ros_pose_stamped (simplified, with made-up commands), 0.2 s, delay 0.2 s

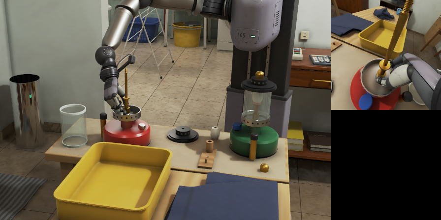R 527 -275 123, -19 50 -84, 98 17 -12, 8, tips 12 24 104, 13 53 105, 6 37 55, -9 34 50. Base. Camera 1799 522 720, -83 -42 -37, -46 89 2
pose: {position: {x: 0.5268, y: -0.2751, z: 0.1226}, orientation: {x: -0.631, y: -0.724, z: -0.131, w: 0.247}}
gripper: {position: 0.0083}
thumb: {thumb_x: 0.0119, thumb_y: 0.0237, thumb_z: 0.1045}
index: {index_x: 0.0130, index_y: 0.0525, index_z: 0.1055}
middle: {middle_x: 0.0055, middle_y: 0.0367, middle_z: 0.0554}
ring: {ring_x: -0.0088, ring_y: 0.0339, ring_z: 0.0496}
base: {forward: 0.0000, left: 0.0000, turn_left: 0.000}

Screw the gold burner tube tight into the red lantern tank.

pose: {position: {x: 0.5255, y: -0.2761, z: 0.1227}, orientation: {x: -0.792, y: -0.542, z: -0.189, w: 0.207}}
gripper: {position: 0.0000}
thumb: {thumb_x: 0.0134, thumb_y: 0.0366, thumb_z: 0.1008}
index: {index_x: 0.0147, index_y: 0.0410, index_z: 0.1018}
middle: {middle_x: 0.0056, middle_y: 0.0377, middle_z: 0.0526}
ring: {ring_x: -0.0088, ring_y: 0.0355, ring_z: 0.0470}
base: {forward: 0.0000, left: 0.0001, turn_left: 0.000}
